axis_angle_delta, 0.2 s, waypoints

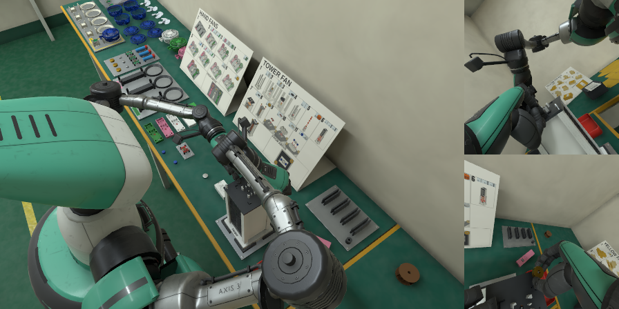R 426 -94 251, 1 1 -100, 73 -68 0, 16, tips 15 28 124, 24 60 126, 6 58 125, -10 42 56, -22 42 51. L 378 -1 239, 0 -71 -71, 2 71 -71, 0, tips 21 -44 80, 17 -51 125, 6 -43 75, -10 -40 66, -22 -39 60. Base. Camera 117 -419 985, 31 53 -79, 83 -55 -4

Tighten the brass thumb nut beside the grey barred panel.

right position: 0.0 0.0 -0.2; rotation: -0.15 0.25 -0.95 2.2; gripper: 0.2; thumb: 0.2 1.4 -0.4; index: -0.1 -0.8 -0.2; middle: -0.1 -0.5 -0.2; ring: 0.0 0.0 0.0; little: 0.0 0.0 0.0
left position: 0.1 -0.2 -0.6; rotation: 0.92 0.29 0.25 0.3; thumb: 0.0 0.0 0.0; index: -0.1 -0.1 -0.1; middle: 0.0 0.0 0.1; ring: 0.0 0.0 0.1; little: 0.0 0.0 0.0
base: 0.0 0.0 0.0
